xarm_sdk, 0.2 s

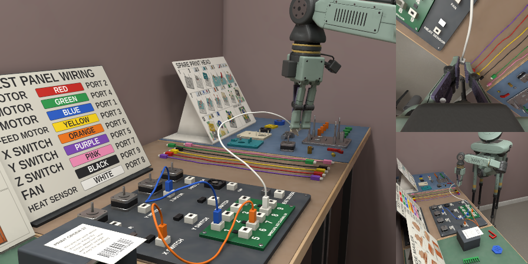R 614 -102 1009, 5 -3 -100, 0 -100 3, 10. Base. Camera 1065 800 1199, -23 -95 -22, -97 23 0
arm.set_servo_cartesian([613.5, -101.7, 1008.8, 178.0, -2.8, 0.1])
arm.set_gripper_position(71)
base.move(0.0, 0.0, 0.0)

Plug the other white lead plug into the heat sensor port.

arm.set_servo_cartesian([627.5, -77.3, 1043.8, 176.1, -17.2, -7.6])
arm.set_gripper_position(0)
